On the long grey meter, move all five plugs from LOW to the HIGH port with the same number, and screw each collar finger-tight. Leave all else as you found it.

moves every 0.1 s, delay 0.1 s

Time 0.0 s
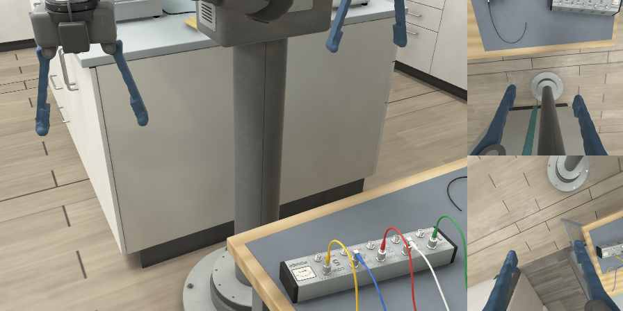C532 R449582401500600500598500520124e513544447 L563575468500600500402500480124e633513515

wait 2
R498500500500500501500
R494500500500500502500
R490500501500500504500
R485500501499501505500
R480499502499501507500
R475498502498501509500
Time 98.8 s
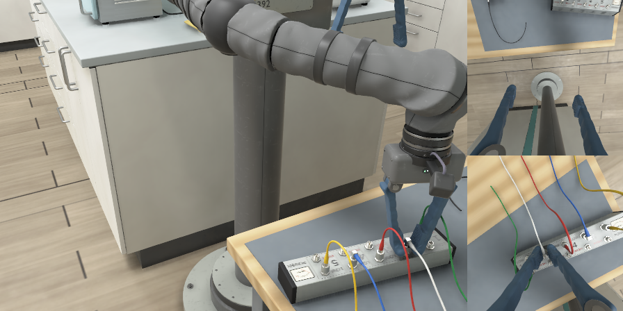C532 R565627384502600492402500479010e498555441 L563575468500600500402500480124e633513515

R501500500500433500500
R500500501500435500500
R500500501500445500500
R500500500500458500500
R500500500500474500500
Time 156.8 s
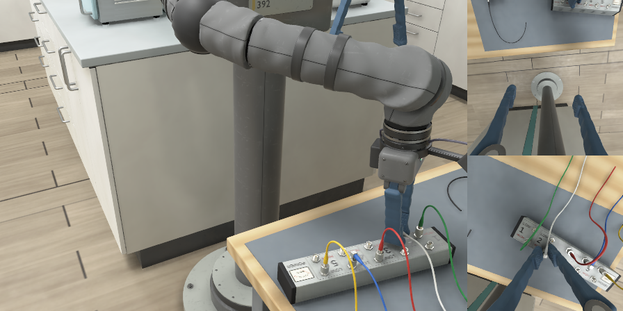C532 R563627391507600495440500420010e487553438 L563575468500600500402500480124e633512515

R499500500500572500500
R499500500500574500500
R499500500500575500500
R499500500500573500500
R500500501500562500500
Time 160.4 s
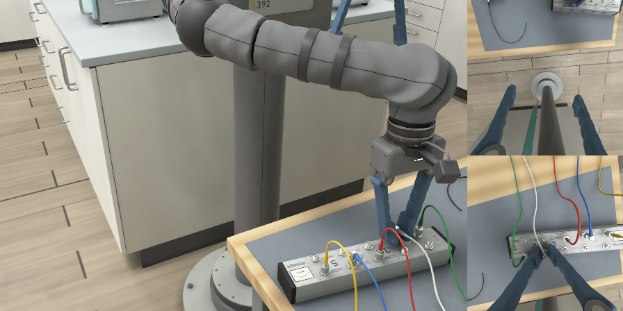C532 R562627391501600491401500484010e490555439 L563575468500600500402500480124e633512515

R500500501500562500500
R500500501500548500510
R501500501500529500500
R501500500500515500500
hold
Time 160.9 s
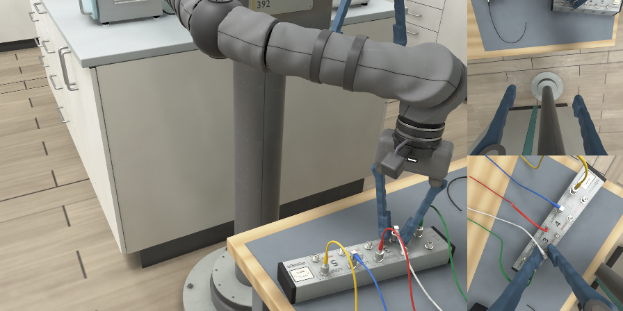C532 R562628391495600493414499552016e495556440 L563575468500600500402500480124e633512515

R500500499500498500500
R500500499500481500500
R500500499500461499500
R501500500500443499500
R500500500500433500500
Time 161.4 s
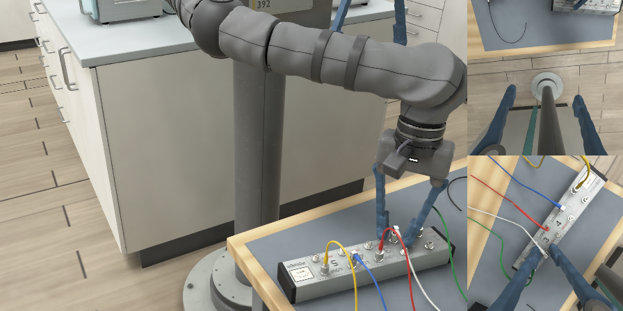C532 R563627391497600492406500533020e493556439 L563575468500600500402500480124e633512515

R501500500500428500500
R501500500500426500500
R501500500500425500500
R501500501500427499500
R500500501500438499500
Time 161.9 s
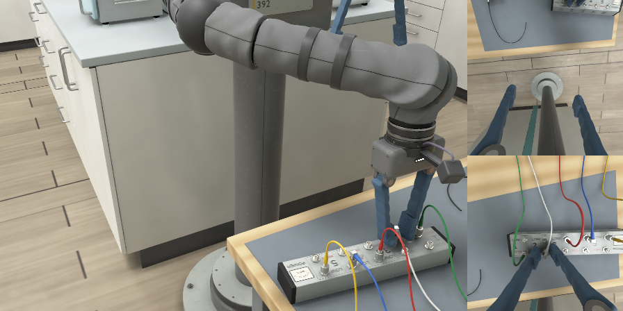C532 R563628391504600493414500449020e489554438 L563575468500600500402500480124e633513515

R500500501500453500480
R500500500500471500500
hold
hold
hold
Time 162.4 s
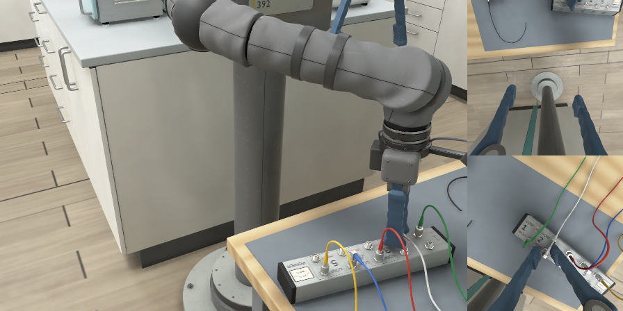C532 R563627391508600496459500409020e487552438 L563575468500600500402500480124e633513515

hold
R500500500500503500500
R500500500500519500500
R500500500500538500500e500506500
R500500499500557500500
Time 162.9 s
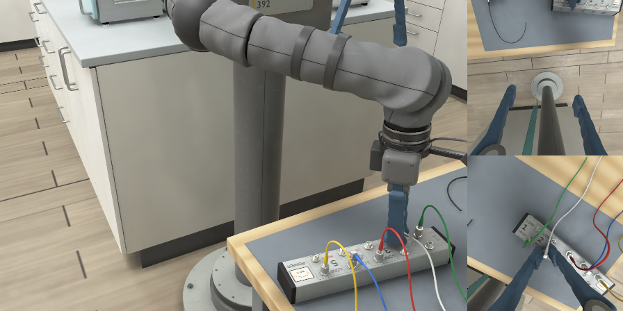C532 R563627391507600496452500412010e487553438 L563575468500600500402500480124e633512515

R500500499500567500500
R500500500500572500500
R499500500500574500500
R499500500500575500500
R500500500500573500500
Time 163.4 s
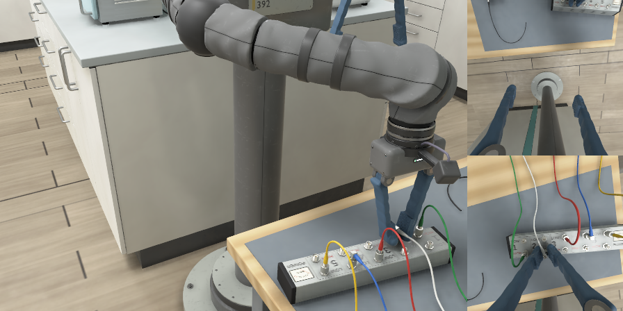C532 R562627391501600492401500483010e490555439 L563575468500600500402500480124e633512515

R500500501500562500500
R500500501500548500510
R500500501500529500500
R501500500500515500500
hold
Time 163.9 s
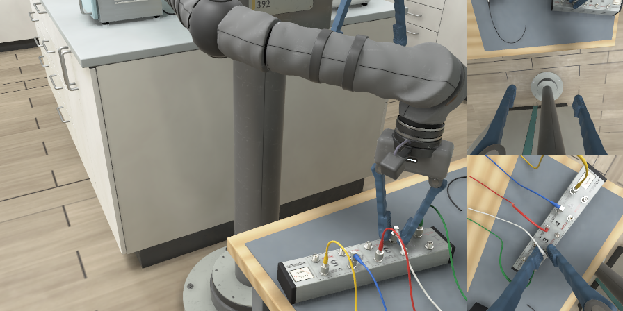C532 R562628391495600493413500550010e494556440 L563575468500600500402500480124e633512515

hold
hold
R500501500500496500500
R500501500500480500500
R500501500500461500500
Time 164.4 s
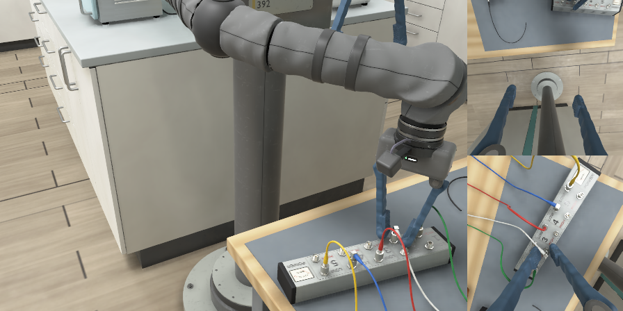C532 R562627391495600493416500554020e495556440 L563575468500600500402500480124e633512515

R500500500500444500500
R500500499500433500500
R501500500500428500500
R501500500500426500500e486499496
R501499500500425499500
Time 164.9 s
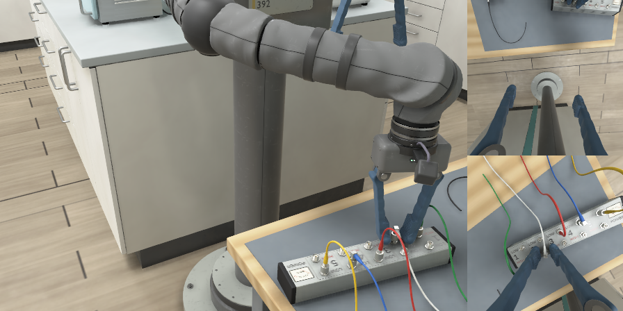C532 R563628391500600491401499487020e490554438 L563575468500600500402500480124e633513515

R501499501500427499500
R501500501500438499500
R501500501500453500480
R501500500500471500500
R500500500
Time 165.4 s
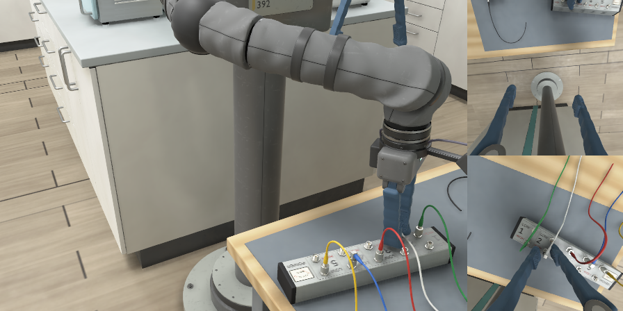C532 R563628391507600496453500412020e487553438 L563575468500600500402500480124e633513515

hold
hold
hold
hold
hold
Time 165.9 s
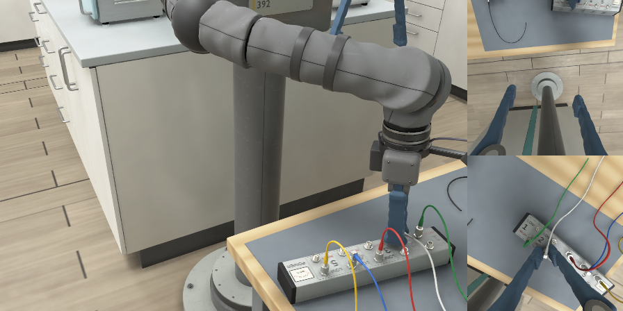C532 R563627391508600496460500408010e487553438 L563575468500600500402500480124e633512515

R500500500500519500500
R500501500500539500500
R500501499500558500500
R499501500500568500500
R499501500500572500500
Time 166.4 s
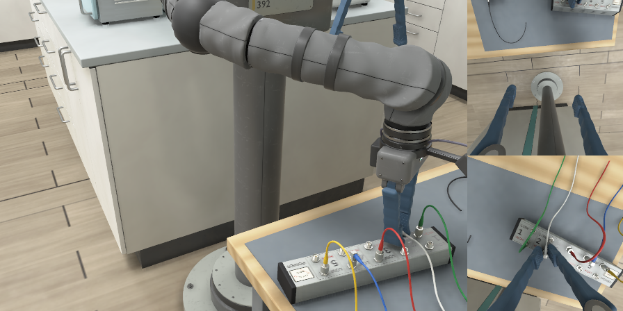C532 R563627391506600494427500431010e488554438 L563575468500600500402500480124e633512515

R499501500500574500500
R499501500500575500500
R499501501500573500500
R500501501500562500500
R500501501500548500510
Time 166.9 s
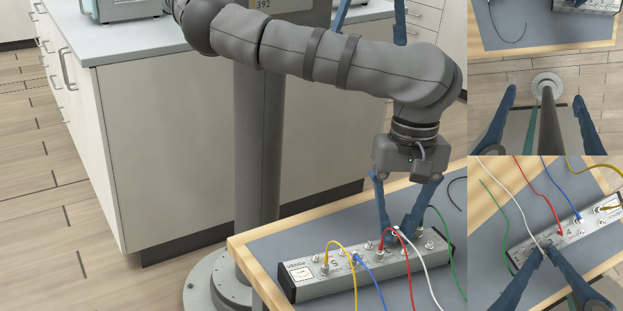C532 R562627391498600491401500514010e492555439 L563575468500600500402500480124e633512515

R501501501500529500500
R501501501500515500500
hold
hold
hold
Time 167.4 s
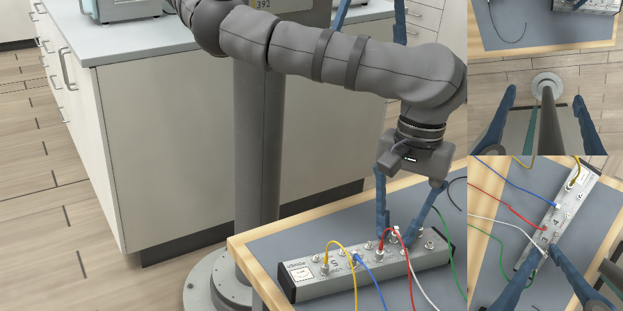C532 R563628391495600493416500554020e495555440 L563575468500600500402500480124e633512515

R499500499500497500500
R500500499500481500500
R500500499500461500500e489501497
R501500499500443500500
R501500500501433500500
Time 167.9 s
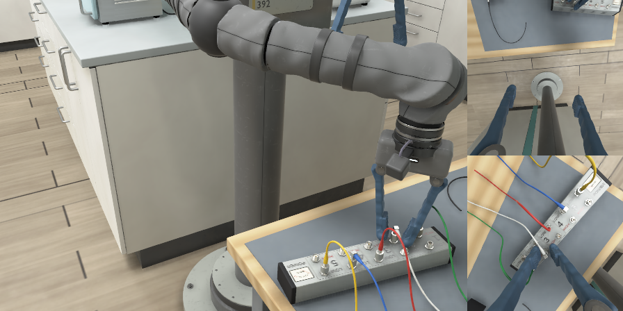C532 R562628391497600491403500525020e493555439 L563575468500600500402500480124e633512515

R501500500501428500500
R501499500500426500500
R501499500500425499500
R501500501500427499500
R501500501500438499500
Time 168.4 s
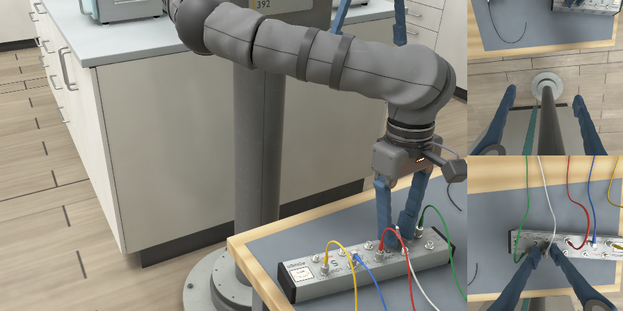C532 R563628391504600493419499441020e489554438 L563575468500600500402500480124e633513515

R500500500500453500480
R500500500500471500500
hold
hold
hold
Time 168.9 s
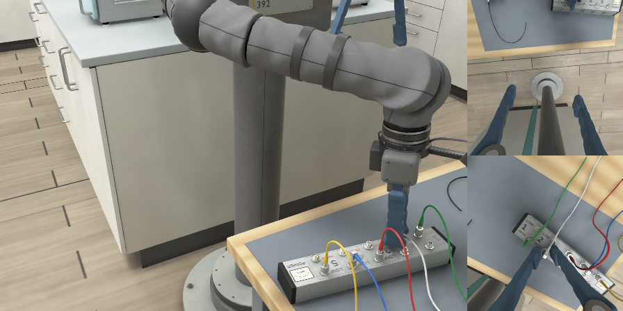C532 R563628391508600496459500409011e487553438 L563575468500600500402500480124e633512515

hold
R500500500500503500500
R500500500500519500500
R500500500500538500500
R500500500500557500500
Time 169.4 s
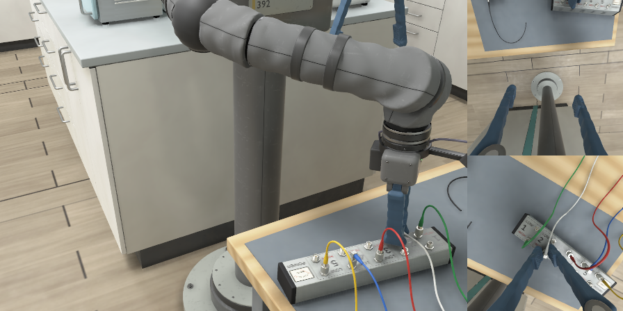C532 R563628391507600496452500412010e487553438 L563575468500600500402500480124e633512515

R500500500500567500500
R500500500500572500500e508508503
R499500500500574500500
R499500500500575500500
R499500500500573500500
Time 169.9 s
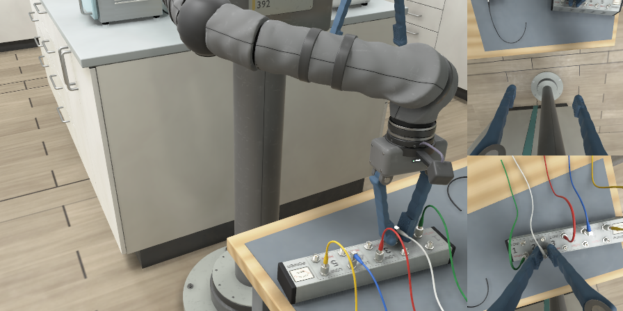C532 R563628391501600491401500484010e489555438 L563575468500600500402500480124e633512515

R500500500500562500500
R500500500500548500510
R500500500500529500500
R501500500500515500500
hold
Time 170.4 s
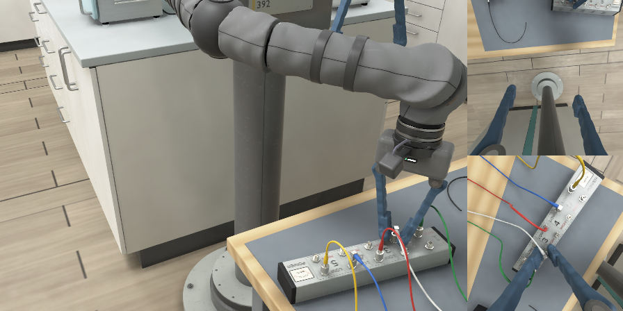C532 R562628391495600493415500553017e495556440 L563575468500600500402500480124e633512515

R500500500
hold
R500501500500497500500
R500501499500481500500
R500501499500461500500
R501500499500443500500
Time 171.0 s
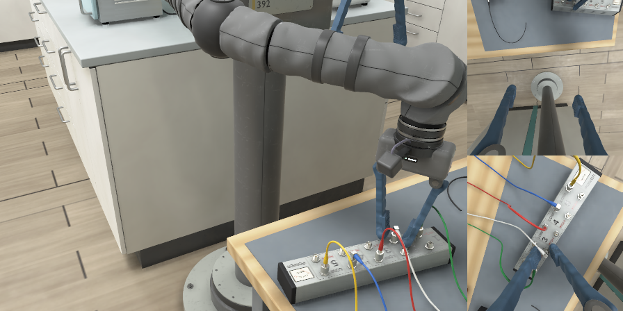C532 R562628391495600493414500551020e495556440 L563575468500600500402500480124e633512515

R501500500500433500500
R501500501500428500500
R501500501500426499500
R500500500500425499500
R501499501500427499500
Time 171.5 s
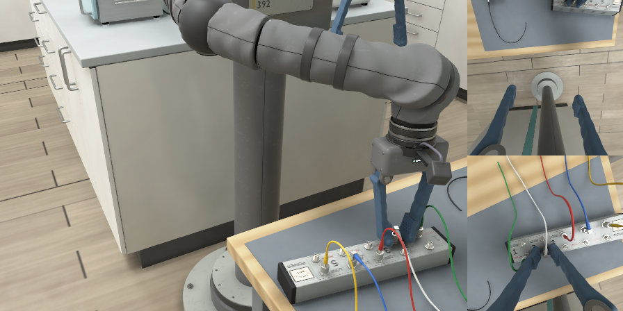C532 R563628391503600492409500459020e488554438 L563575468500600500402500480124e633513515

R500500500500438500500
R501500501500453500480
R501500500500471500500
hold
hold
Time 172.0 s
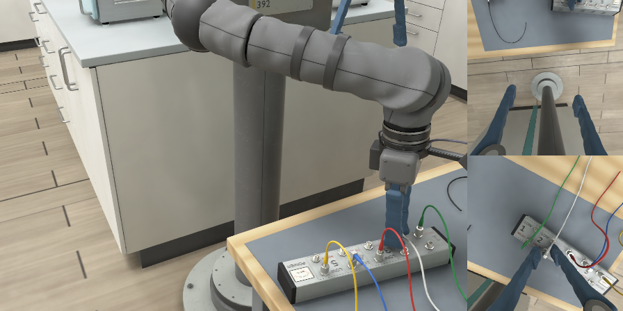C532 R563628391508600496455500411019e487552438 L563575468500600500402500480124e633512515

R500500500500498500500
hold
R500500500500503500500
R500500500500519500500
R500500500500539500500e501506501
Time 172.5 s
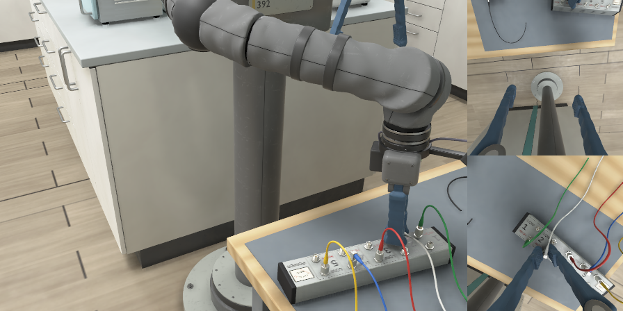C532 R563628391508600496460500408010e487552438 L563575468500600500402500480124e633512515

R500501500500557500500
R500501500500567500500
R499501500500571500500
R499500500500572500500
R499500500500567500500
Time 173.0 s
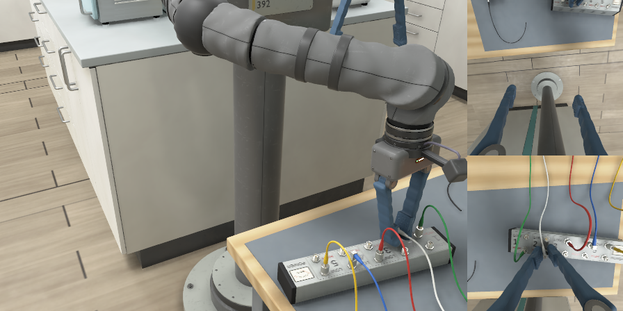C532 R563628391503600492411499454011e488554438 L563575468500600500402500480124e633512515

R500500500500560500500
R500500500500550500500
R500500500500542500500
R500500500500534500500
R500500500500528499500
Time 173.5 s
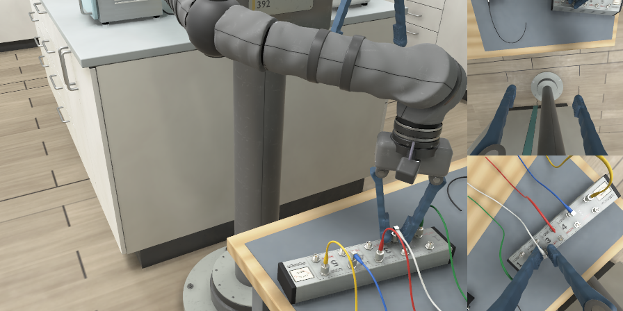C532 R562628391497600492405499530010e493555439 L563575468500600500402500480124e633512515

R500500500500519499500
R500500500500511500500
R500500499500505500500
hold
hold
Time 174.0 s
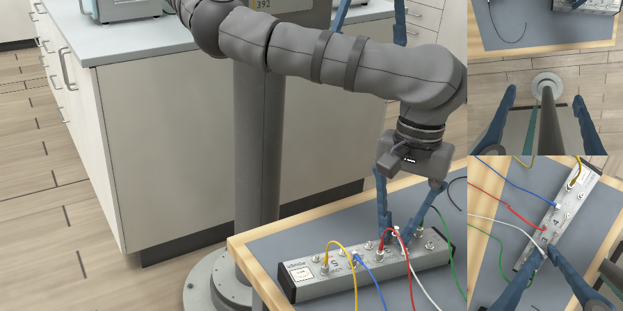C532 R562628391495600493415500553010e495556440 L563575468500600500402500480124e633512515

hold
R500500500500500500511
hold
hold
hold
R500499499500497500500
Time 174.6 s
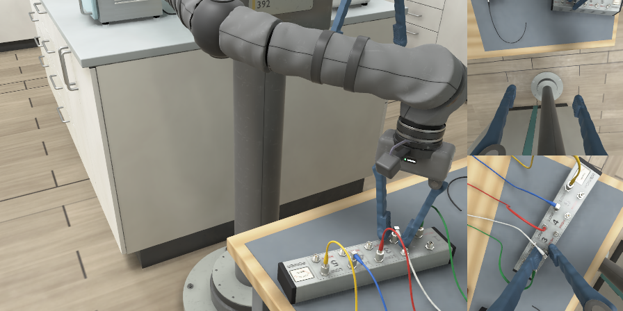C532 R562628391495600493416500554021e495556440 L563575468500600500402500480124e633512515

R500493499500481500500
R500484499500462500507
R501470500500444500500
R500459499500437500500
R498449496502445500500
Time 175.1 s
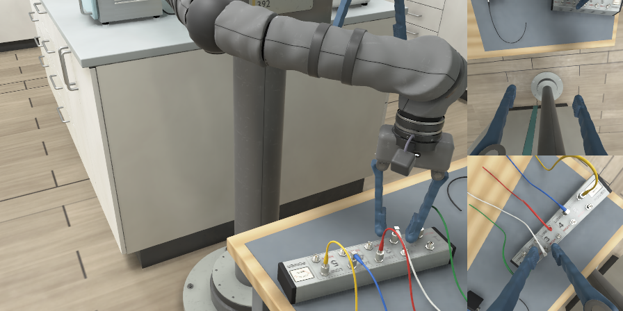C532 R562624391497600492403500526028e492553439 L563575468500600500402500480124e633512515

R492448491503459500500
R483461481505475501500
R475479472506487501500
R476503472506495502500
R483518480505499501500
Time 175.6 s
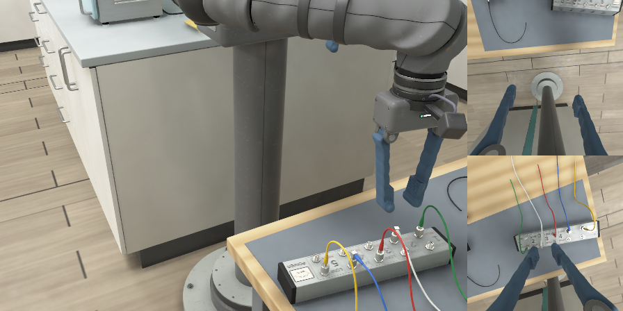C532 R558607386501600496404500472028e490542438 L563575468500600500402500480124e633512515

R491527490
R496527496
R498519498
hold
hold
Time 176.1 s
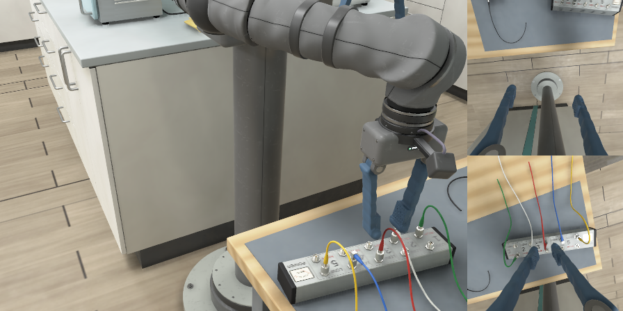C532 R554615382500600500404500471028e493546439 L563575468500600500402500480124e633512515

hold
hold
R500511500500503500492
R500522499500508500500
R500529499500522501500
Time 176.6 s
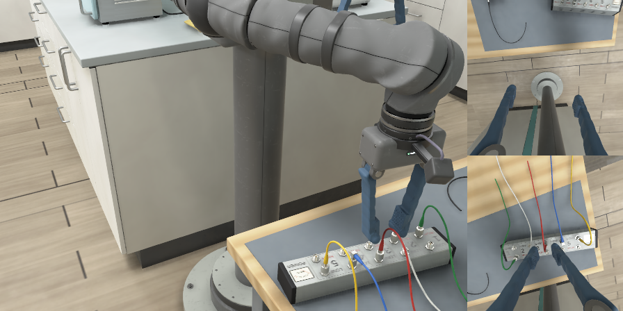C532 R554618381500600500404500473028e494548439 L563575468500600500402500480124e633512515

R500528499500537500500
R500522500500552500500
R500516500500560500500
R500510500500552500500
R500507500500538500480e501509501
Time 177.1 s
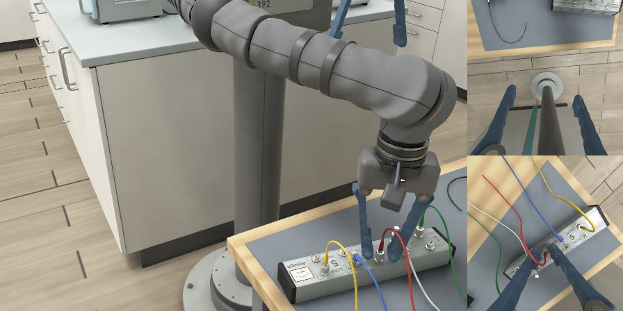C532 R554627381500600500404500528020e495553440 L563575468500600500402500480124e633512515

R500503500500522500500e500507500
R500502500
hold
R500502500500498500500
R500502500500481500500
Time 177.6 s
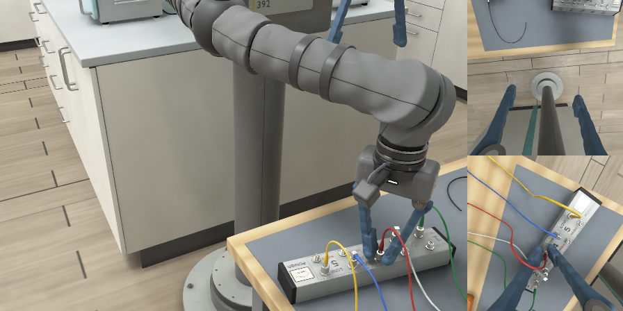C532 R554627381500600500414500552010e495555440 L563575468500600500402500480124e633512515

R500502500500462500500
R500502500500444500500
R500502500500434500500
R500502500500428500500
R500502500500426500500
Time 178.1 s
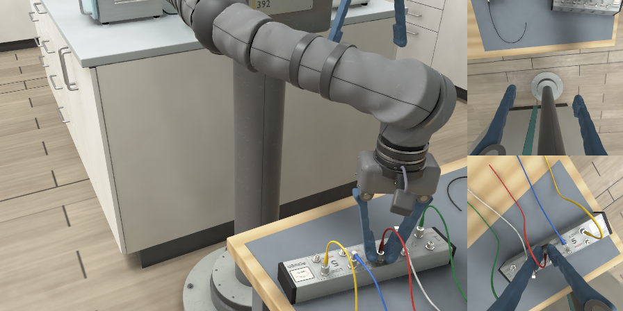C532 R554627381500600500400500498010e495554440 L563575468500600500402500480124e633512515

R500502500500426500500
R500502500500428500500
R500502500500439500500
R499502500500452500510
R499502500500470500500
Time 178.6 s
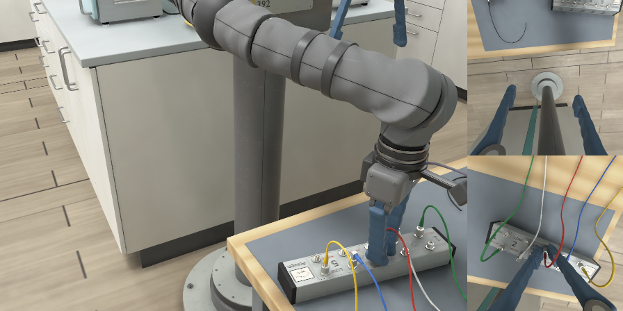C532 R554627381500600500441500419010e496553440 L563575468500600500402500480124e633512515

hold
hold
R500500500500501500500
R500500500500518500500
R500500500500537500500
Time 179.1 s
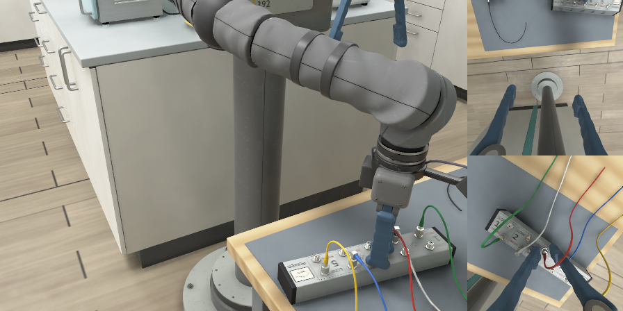C532 R554628381500600500456500410020e496553440 L563575468500600500402500480124e633512515

R500500500500555500500
R500500500500565500500
R500500500500570500500
R500500500500572500500
R500500500500573500500
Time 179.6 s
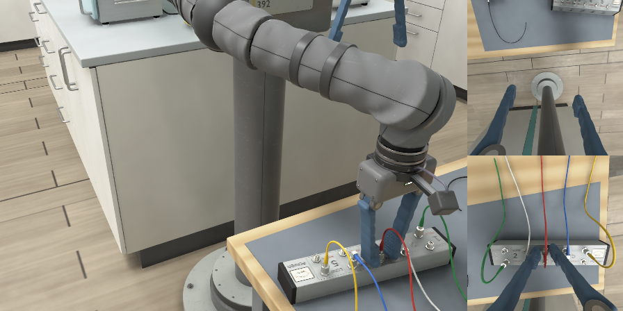C532 R554628381500600500407500464020e495553440 L563575468500600500402500480124e633512515

R500500500500571500500
R500500500500560500500
R500500500500546501480e500506501
R500500500500528500500
hold
